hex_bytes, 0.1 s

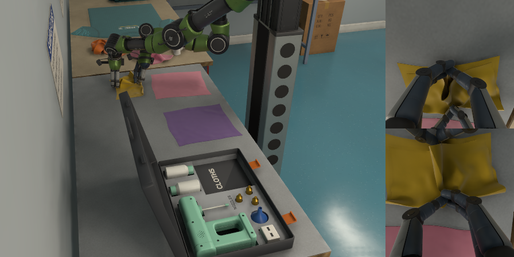R -272 862 1709, -35 94 -3, -36 -10 93, 0, tips 0 -12 141, 12 -7 142, -12 -1 144. L -374 862 1666, -10 99 -6, -15 4 99, 0, tips 0 -1 143, 12 1 146, -12 -12 145. Base. Camera 884, 0 56 83, 100 0 0

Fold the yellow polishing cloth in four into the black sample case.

8138037CE800800800FFF8007B382780084082780083E8277FC7FE7D5800800800FFE80081A80D8007E98178007E680D800800800
